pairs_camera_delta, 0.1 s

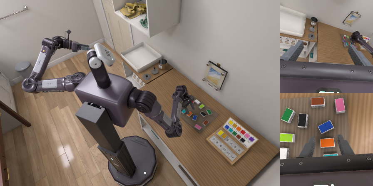R 413 143 1352, 46 81 37, -73 58 -36, 54. L -382 -338 1242, 89 5 45, 40 39 -83, 110. Base. Camera 1260, -11 -62 -78

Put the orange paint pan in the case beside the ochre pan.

R: position x=-1 y=+0 z=+3 rotation rx=+0.1 ry=-0.4 rz=-0.1 | L: position x=+0 y=+0 z=+0 rotation rx=+0.1 ry=+0.0 rz=+0.0
